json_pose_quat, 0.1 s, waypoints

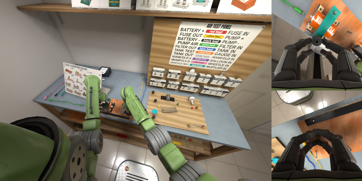R 476 160 32, 0 1 -100, 29 96 1, 0, tips 18 -4 145, 18 5 145, -18 6 145, -18 -4 145. L 437 349 124, 0 0 -100, 54 -84 0, 24, tips 18 20 147, 18 -20 147, -18 -19 147, -18 19 147. Base. Camera 106 18 741, 66 15 -74, 23 -97 0
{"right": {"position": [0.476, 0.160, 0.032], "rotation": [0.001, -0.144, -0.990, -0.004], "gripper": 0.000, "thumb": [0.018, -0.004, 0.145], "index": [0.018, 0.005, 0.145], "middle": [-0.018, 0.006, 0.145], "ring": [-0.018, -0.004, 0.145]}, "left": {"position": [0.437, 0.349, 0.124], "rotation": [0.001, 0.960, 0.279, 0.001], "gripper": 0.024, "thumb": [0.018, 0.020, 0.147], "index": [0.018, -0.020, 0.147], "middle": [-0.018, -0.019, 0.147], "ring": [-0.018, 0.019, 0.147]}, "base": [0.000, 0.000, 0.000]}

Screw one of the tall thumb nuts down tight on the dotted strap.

{"right": {"position": [0.475, 0.157, 0.018], "rotation": [0.001, -0.145, -0.989, 0.001], "thumb": [0.018, 0.021, 0.129], "index": [0.018, -0.031, 0.120], "middle": [-0.018, -0.029, 0.122], "ring": [-0.018, 0.031, 0.121]}, "left": {"position": [0.439, 0.351, 0.122], "rotation": [0.001, 0.968, 0.252, -0.002], "gripper": 0.009, "thumb": [0.019, 0.019, 0.147], "index": [0.018, -0.016, 0.147], "middle": [-0.018, -0.016, 0.147], "ring": [-0.018, 0.014, 0.147]}, "base": [0.000, 0.001, 0.000]}
